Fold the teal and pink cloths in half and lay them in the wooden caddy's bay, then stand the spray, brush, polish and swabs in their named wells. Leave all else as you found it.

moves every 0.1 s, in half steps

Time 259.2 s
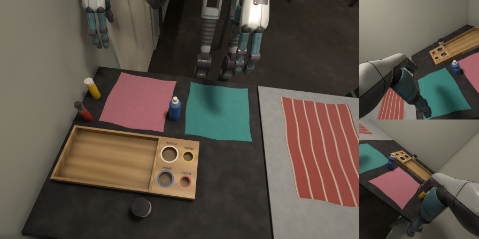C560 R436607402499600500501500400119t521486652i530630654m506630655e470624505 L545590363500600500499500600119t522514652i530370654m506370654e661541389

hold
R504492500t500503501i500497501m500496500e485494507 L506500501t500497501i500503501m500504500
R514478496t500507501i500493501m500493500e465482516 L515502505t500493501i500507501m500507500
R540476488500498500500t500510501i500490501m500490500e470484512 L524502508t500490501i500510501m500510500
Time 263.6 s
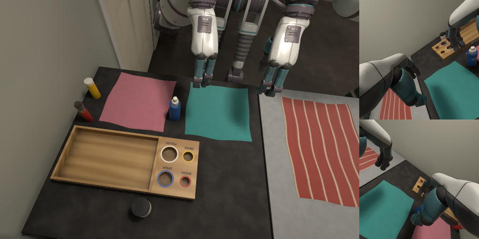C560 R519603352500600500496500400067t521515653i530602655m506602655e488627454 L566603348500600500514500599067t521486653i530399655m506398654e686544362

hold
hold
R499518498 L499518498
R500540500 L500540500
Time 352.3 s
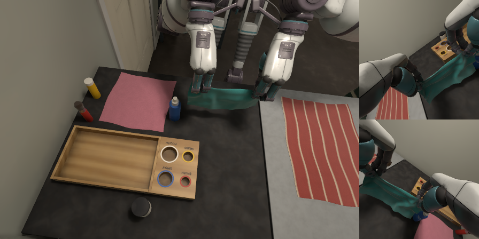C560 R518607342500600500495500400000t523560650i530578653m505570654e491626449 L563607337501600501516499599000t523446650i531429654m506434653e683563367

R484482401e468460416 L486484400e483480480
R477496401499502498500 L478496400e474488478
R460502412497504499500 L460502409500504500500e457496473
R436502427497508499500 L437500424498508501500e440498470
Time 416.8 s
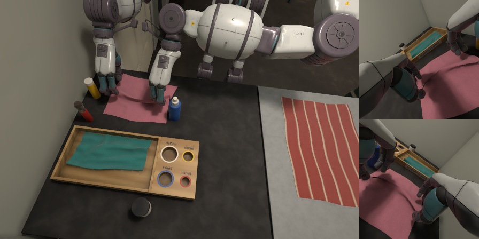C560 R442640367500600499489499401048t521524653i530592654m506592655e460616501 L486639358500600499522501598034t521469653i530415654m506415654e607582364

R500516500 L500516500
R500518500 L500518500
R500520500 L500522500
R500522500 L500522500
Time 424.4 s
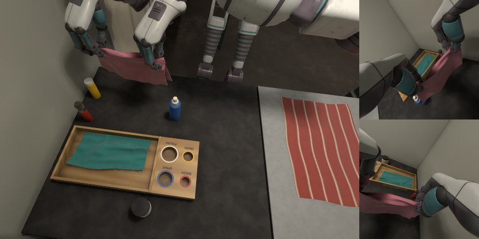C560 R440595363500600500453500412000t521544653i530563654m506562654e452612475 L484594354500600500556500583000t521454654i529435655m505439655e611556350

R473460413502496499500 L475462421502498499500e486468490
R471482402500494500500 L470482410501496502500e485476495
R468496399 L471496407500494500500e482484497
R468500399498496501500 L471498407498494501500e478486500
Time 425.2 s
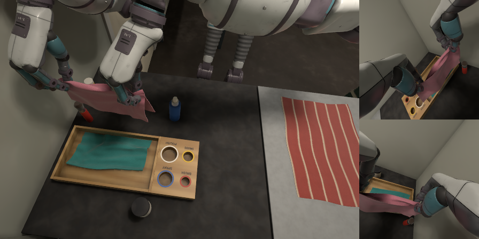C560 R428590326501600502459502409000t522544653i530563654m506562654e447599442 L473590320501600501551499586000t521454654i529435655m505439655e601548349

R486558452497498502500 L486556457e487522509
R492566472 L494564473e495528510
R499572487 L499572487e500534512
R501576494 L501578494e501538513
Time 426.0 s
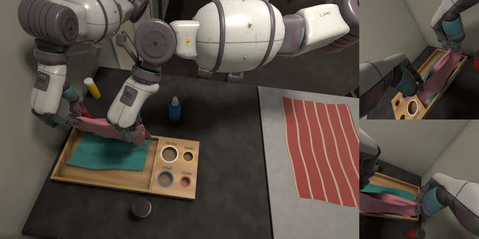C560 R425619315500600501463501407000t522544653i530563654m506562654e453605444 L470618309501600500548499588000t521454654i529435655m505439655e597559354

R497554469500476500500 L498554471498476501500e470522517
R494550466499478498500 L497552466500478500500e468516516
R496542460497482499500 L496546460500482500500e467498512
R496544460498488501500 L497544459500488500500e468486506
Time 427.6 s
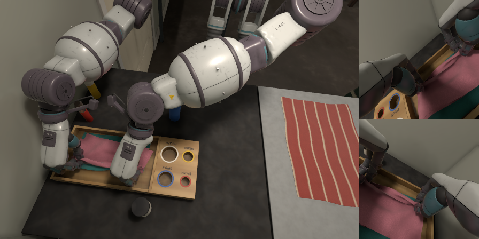C560 R423645292500600500479500402000t522544653i530563654m506562654e458599426 L468644287501600500532500595000t521454654i529435655m505439655e577563363

R500500500 L500500500
hold
Lt503471489
R501498497t502517493i499495497m500501498 L499498498t502483493i500508496m501499498
R501494497t500495499i500513501m500512500 L501494497t501506499i501488500m501484500
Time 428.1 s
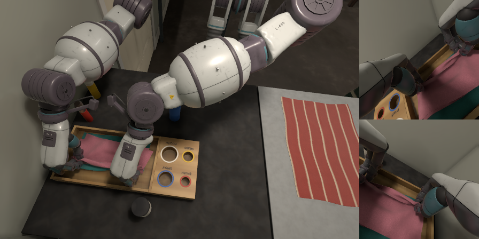C560 R423644292500600500479500402000t522545653i530564654m506564654e458599426 L468644287501600500532500595000t521453653i529434655m505437654e577563363

R500490496t500479500i500526501m500525501 L500490496t500522500i501474500m501471501
R498490494t499475501i500525501m500523501 L498490494t500526500i500474500m501476500
R498490494t500482501i500519500 L498490494t499519500i500482499m500486499
R500490493t500494500m500510500 L498490494i500494499m500493499
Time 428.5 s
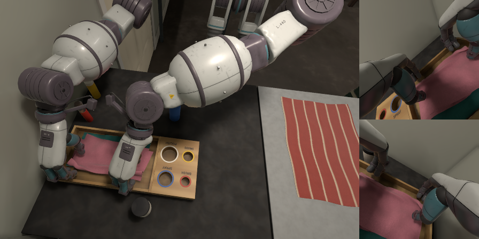C560 R423643291500600500479500402047t521522653i530592655m506588654e458598425 L468642285500600500532500595048t521477653i530407654m506411654e577562363

R500488493i500503500 L500488493t500501500m500495500
R500486493 L498486494
R500484496 L501484494
R500482496 L500482496
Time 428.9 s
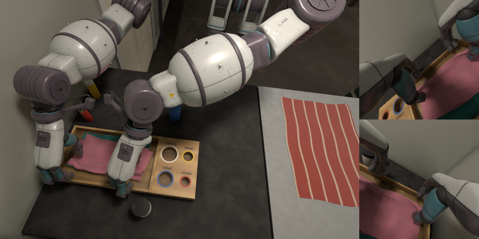C560 R423640290500600500479500402051t522522653i530593655m506594655e458597424 L467639284500600500532500595050t521477653i530407654m506407654e577561362

R500476496 L500476496
R500470496 L498470497e505480490
R500460500 L500462500
R500454504 L501454502
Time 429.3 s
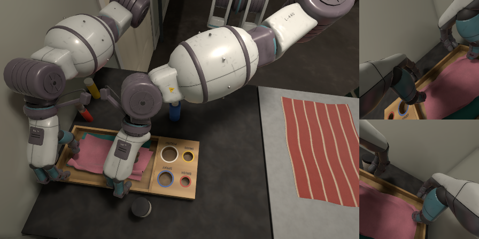C560 R423633289500600500479500402051t522522653i530593655m506594655e457596423 L467632284500600500532500595050t521477653i530407654m506407654e578557360

R500450512 L502450511
R501450516 L503450515
R502456518 L502456518
R503466515 L503464515
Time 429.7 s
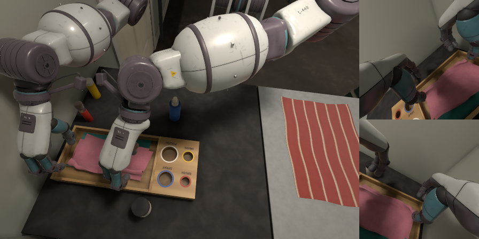C560 R423623293500600500479500402051t522522653i530593655m506594655e455595425 L468622287500600499532501595050t521477653i530407654m506407654e583554357

R501482509 L501482509
R499494503 L499494503503500501500
hold
hold
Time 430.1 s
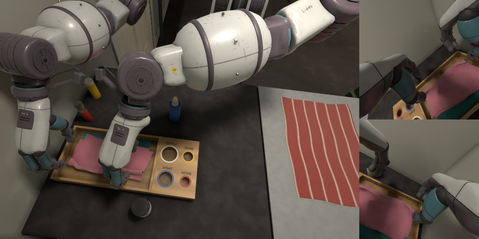C560 R423622293500600500479500402051t522522653i530593655m506594655e454595425 L468621288500600500532500595050t521477653i530407654m506407654e584554356

hold
hold
R501482502t500498500i500503500m500503500 L501480502e503484493
R505464504t500494500i500507500m500506500 L504462500e511476488
R525456517500496500500t500491500i500510500m500509500 L528446496e538476478
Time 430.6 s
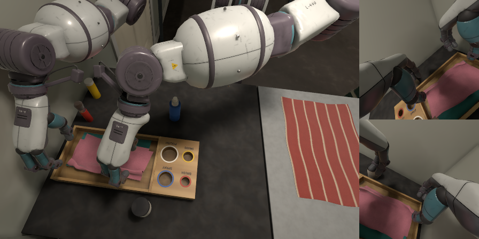C560 R423618293500600500479500402055t521520653i530596655m506597655e453594425 L468617288500600500532500595050t521477653i530407654m506407654e585551355

R553468535500490500500t500490500i500509500m500509500 L559452495e567486471
R577482550500486500500 L591468489e598496468
R591490556500484500500 L608484487e613502472
R596502560502484499500t500499500 L618500488e619508478
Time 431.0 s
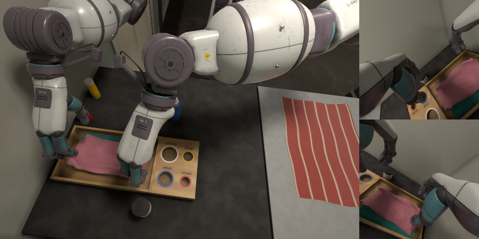C560 R437613302499600499487499401074t521511653i530605655m506605655e454600433 L484610286500600500532500595050t521477653i530407654m506407654e603550349

R594502558502484499500 L617502489e617506486
R594502558502484499500 L617502489e614502493
R596502560503484498500 L617502489e612500497
R597502562503484498500 L618504488e611500502
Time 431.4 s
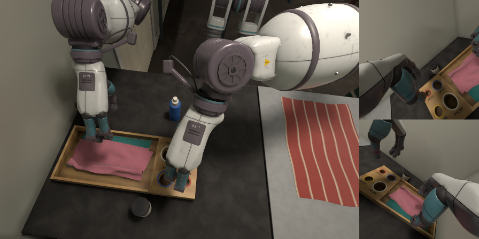C560 R456613314499600499498499400074t521511653i530605655m506605655e456607443 L508610284500600499532501595050t521477653i530407654m506407654e627550347

R596502560503482498500 L618504488e609500506
R594500558501482497500 L617498486e606496510
R596502560502484499500 L617500489e603496517
R596502560502484499500 L616502487e601494521
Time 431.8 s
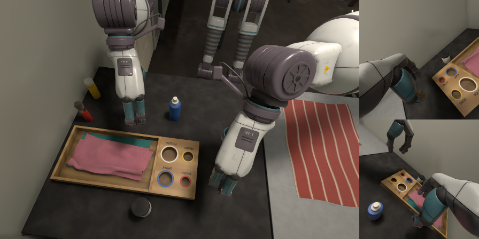C560 R475614327499600499510499401074t521511653i530605655m506605655e459612452 L532611282500600500532500595050t521477653i530407654m506407654e649551349

R594500558502484499500 L614498489e598490523
R590504559503484498500 L612504490e593492526
R585502555502484499500 L603502491e587492528
R568498542502488499500 L584498491e567490523
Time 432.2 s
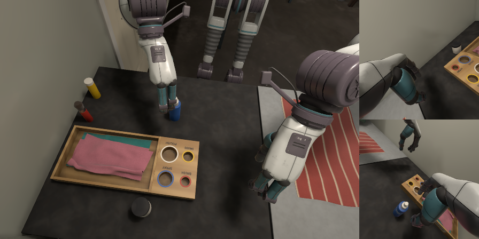C560 R494613338499600499521499402074t521511653i530605655m506605655e462616458 L555610279500600500532500595050t521477653i530407654m506407654e668549354

R547502529502492499500 L559502495e545494519
R523500514 L528500496e523496509
Le507496503
hold
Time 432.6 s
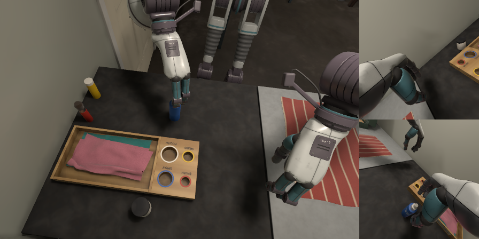C560 R500614342499600500524500403074t521511653i530605655m506605655e464617460 L563611279500600500532500595050t521477653i530407654m506407654e674548357

hold
hold
hold
hold
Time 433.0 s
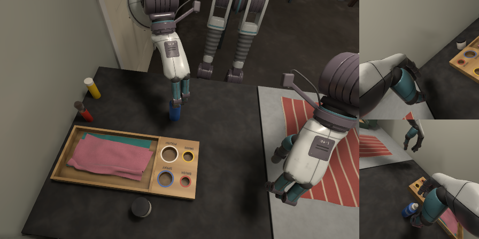C560 R500614342499600500524500403074t521511653i530605655m506605655e464617460 L563611279500600500532500595050t521477653i530407654m506407654e674548357

R501500502 L500500500
hold
hold
hold
R498516494t500504500i500497500m500496500
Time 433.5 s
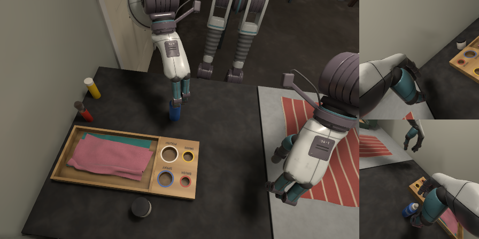C560 R500614342499600500524500403074t521511653i530605655m506605655e464617460 L563611279500600500532500595050t521477653i530407654m506407654e674548357

R496534491t500505500i500495500m500495500
R497550492t500505500m500495500e513512520
R499558498t500504500i500495500m500495500e515514526
R501562502t500504500i500495500m500495500e515514531
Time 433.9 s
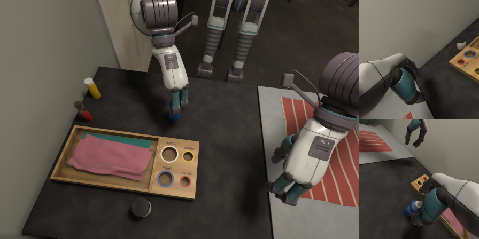C560 R500624341500600500524500403062t521516653i530599655m506599655e466619463 L563611279500600500532500595050t521477653i530407654m506407654e674548357

R501562502t500504500i500495500m500494500
R500552500t500504500i500495500m500494500
R500544500t500504500i500495500m500494500
R499524498t500504500i500495500m500494500
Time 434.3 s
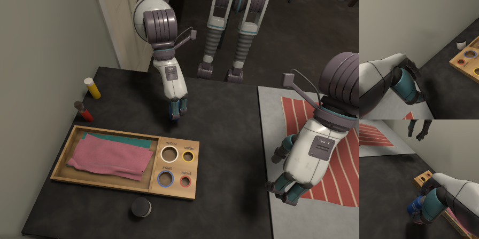C560 R500634341499600500524500403052t522520653i530593655m506592655e468621468 L563610279500600500532500595050t521477653i530407654m506407654e674548357

R500510500t500504500i500495500m500494500
Rt500504500i500495500m500494500
Rt500504500i500494500m500494500
Rt500505500i500494500m500500499
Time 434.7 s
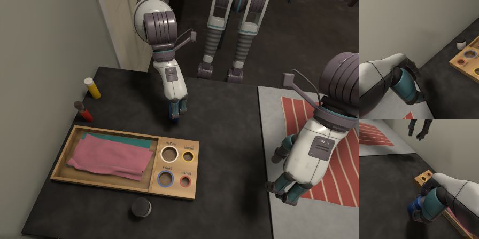C560 R500635341499600500524500403039t522526653i530586655m506584655e468621469 L563610279500600500532500595050t521477653i530407654m506407654e674548357

Rt500505500i500494500
Rt500505500i500494500
Rt500502499i500498499m500499500
Rt500507499i500495499m500497500
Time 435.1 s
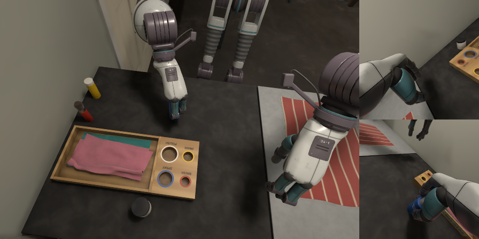C560 R500635341499600500524500403036t521528653i530583655m506586654e468621469 L563611279500600500532500595050t521477653i530407654m506407654e674548357

Rt501512497i500492497m500495499
Rt501515497i500490497m500495499
Rt502515497i499488497m500495499
hold
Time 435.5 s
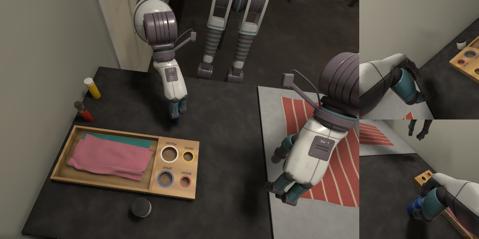C560 R500635341499600500524500403032t521530653i530583655m506583654e468621469 L563611279500600500532500595050t521477653i530407654m506407654e674548357

Rt502510498i499491498m500497499
R500498500
R499498498
Rt501511498
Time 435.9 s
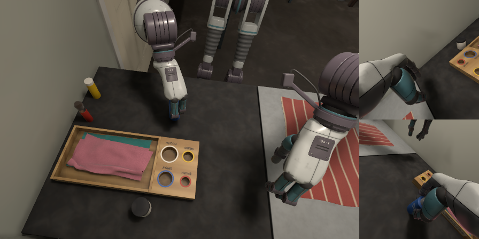C560 R500635341499600500524500403032t522530653i530582655m506583654e468621469 L563610279500600500532500595050t521477653i530407654m506407654e674548357

hold
hold
R500482500
R500462500
R498442489t501512498i500490498
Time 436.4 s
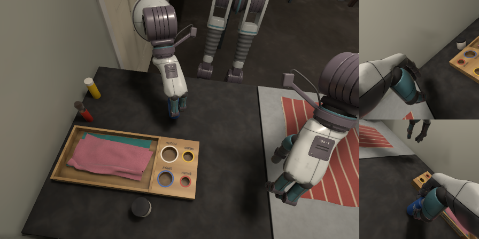C560 R500630341499600500524500403031t522530653i530580654m506583654e467621467 L563610279500600500532500595050t521477653i530407654m506407654e674548357

R498438475i500492498
R495454456t501514497m500495499
R495480441t501514497i500493498m500494498
R495496437t501514497m500493498
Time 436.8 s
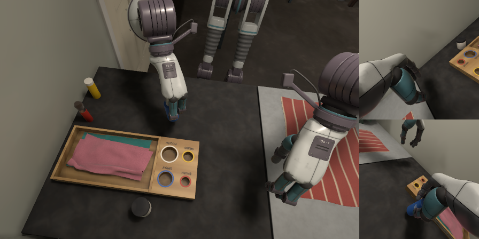C560 R499622333499600500524500403028t522533653i530577654m506585655e466618456 L563611279500600500532500595050t521477653i530407654m506407654e674548357

R494496435t500515496i500493498m501490497
R495498437
R495498437
R495500437t500515497e517488449
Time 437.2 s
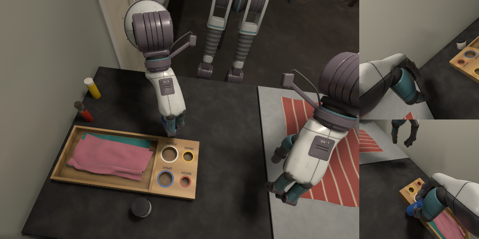C560 R497622318500600501524501403027t522533653i530576653m506584655e468615444 L563610279500600500532500595050t521477653i530407654m506407654e674548357

R495498437e517488449
R495500437
R495500437
R495498437
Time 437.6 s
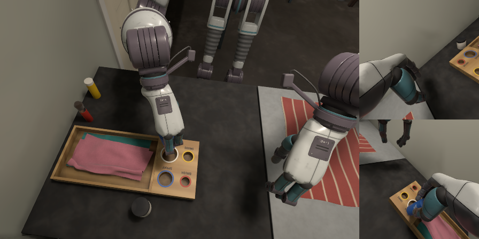C560 R496622305500600501524501403027t522533653i530576653m506584655e471612433 L563611278500600500532500595050t521477653i530407654m506407654e674548357

R492496436
R494498435
R495500437
R495500437
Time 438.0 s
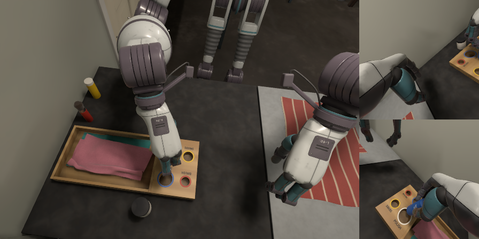C560 R495622291500600501524501403027t522533653i530576653m506584655e474607422 L563611279500600500532500595050t521477653i530407654m506407654e674548357

R494498439
R495496448t500515496i499495499m500490497
R496498460
R497500476
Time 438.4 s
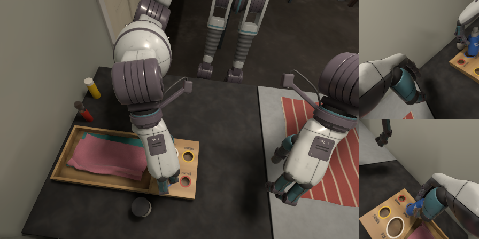C560 R494622281500600501524501403027t522533653i530576654m505584655e476602413 L563611278500600500532500595050t521477653i530407654m506407654e674548357

R500498488
R500498496
hold
R500500500
hold
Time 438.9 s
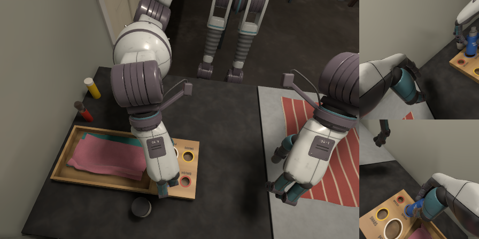C560 R494622280500600500524500403027t522533653i530576654m505584655e477601412 L563611279500600500532500595050t521477653i530407654m506407654e674548357

hold
R500500500500498500500
R502500499t499515496m501489496
R505502497
R505506497
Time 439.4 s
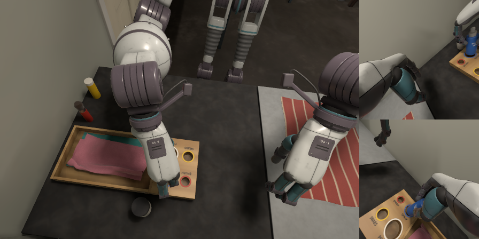C560 R494622280500600500525500403027t522533653i530576654m506584655e477601412 L563610279500600500532500595050t521477653i530407654m506407654e674548357

R503510498
R500512500
R500510500
R500510500
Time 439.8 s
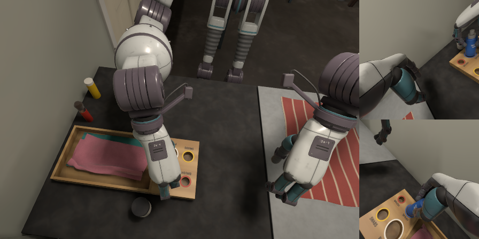C560 R495625280500600500525500403027t522533653i530576654m506584655e477601412 L563611279500600500532500595050t521477653i530407654m506407654e674548357

R500510500
R500512500
R500512500
R500510500
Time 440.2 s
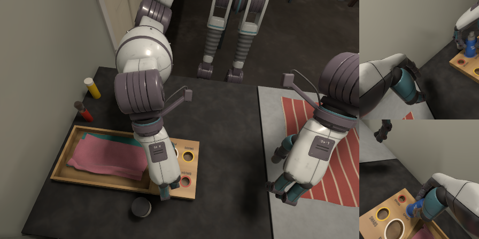C560 R495627280500600500525500403027t522533653i530576654m506584655e478602413 L563611279500600500532500595050t521477653i530407654m506407654e674548357

R500510500
R500510500
R501512502
R500510500
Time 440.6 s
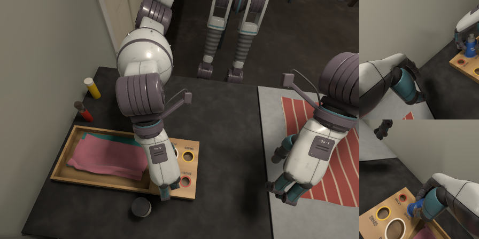C560 R495629280500600500525500403027t522533653i530576654m506584655e478603413 L563611279500600500532500595050t521477653i530407654m506407654e674548357

R500510500
R500510500
R500512500
R498512501
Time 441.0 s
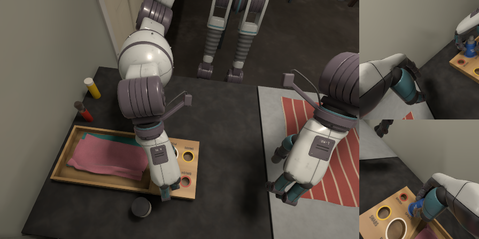C560 R495631280500600500525500403027t522533653i530576654m506584655e479603414 L563610279500600500532500595050t521477653i530407654m506407654e674548357

R498512501
R497514499
R497500499
hold
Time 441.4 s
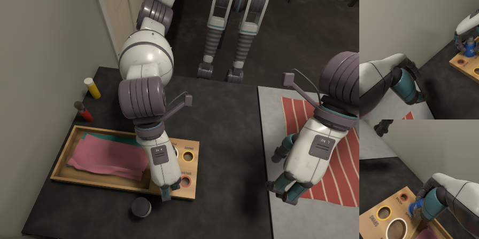C560 R495632280500600500525500403027t522533653i530576654m506584654e479603414 L563611279500600500532500595050t521477653i530407654m506407654e674548357

hold
Rt498515497i500496499m501489496
hold
hold
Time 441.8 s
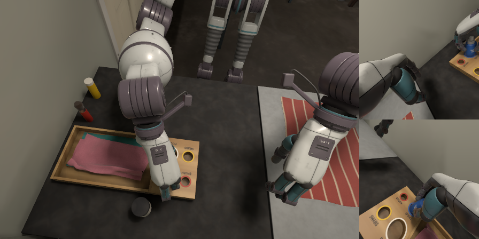C560 R495632280500600500525500403027t522532653i530576654m506584654e479603414 L563610279500600500532500595050t521477653i530407654m506407654e674548357

R497500499t499508498i500498499m500494498
R497498499t500500499i499500500m499500500
Rt500499500i500501500
R497492499m500501500
R497476499t500499500i500501500
R497456499i500501500m501501500
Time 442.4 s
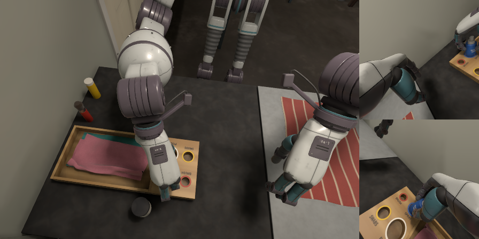C560 R495631280500600500525500403031t522530653i530578654m505586655e478603413 L563611279500600500532500595050t521477653i530407654m506407654e674548357

R498430501t499496500i500505500m501505500
R494418506500502500500t499492500i500515500m500508500
R467434526501506502500t499490500i500517500m500510500
R437468550500508504500t500489500i500515500m500510500
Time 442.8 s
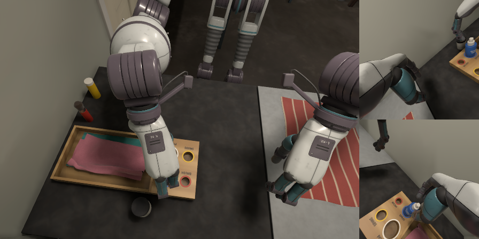C560 R494616280499600499524499403045t522525653i530588654m506592655e475600412 L563610278500600500532500595050t521477653i530407654m506407654e674548357

R413494565500510507500t500493500
R410500567500512507500t500497500m500503500
R410500567500512507500
R413502568503512508500
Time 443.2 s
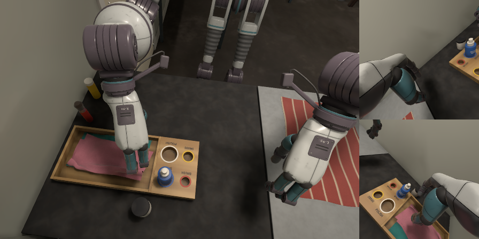C560 R474614295494600499515500401062t521517653i530599654m506600655e464603425 L562610279500600500532500595050t521477653i530407654m506407654e674548357

R413502568503512508500
R412500566501512509500
R410502567500512507500
R410502567500512507500
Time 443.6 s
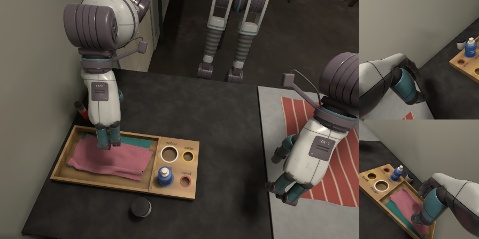C560 R456614309488599500507500400062t521517653i530599654m506600655e454604439 L563611279500600500532500595050t521477653i530407654m506407654e674548357

R410502567500512507500
R412502566501512509500
R413502568503512508500e468496565
R413500568503514508500
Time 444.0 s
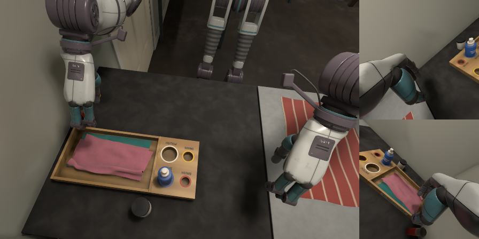C560 R439614322483599500499500400062t521517653i530599654m506600655e446603454 L563610279500600500532500595050t521477653i530407654m506407654e674548357

R415500564500512507500
R422504560500510507500
R446514542500508504500
R471520521
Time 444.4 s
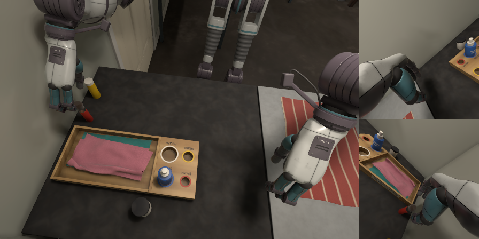C560 R421615335479598502491500400062t521517653i530599654m506600655e441602466 L562610279500600500532500595050t521477653i530407654m506407654e674548357

R490518506501502502500
hold
hold
hold
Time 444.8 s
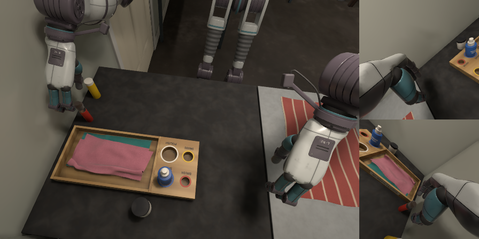C560 R420617336478598502490500401062t521517653i530599654m506600655e441602467 L563611278500600500532500595050t521477653i530407654m506407654e674548357

R501516497t500503500i500498500m500498500
R500534493t500506500i500495500m500495500
R500550496m500495500
R499556498t500505500i500496500m500494500
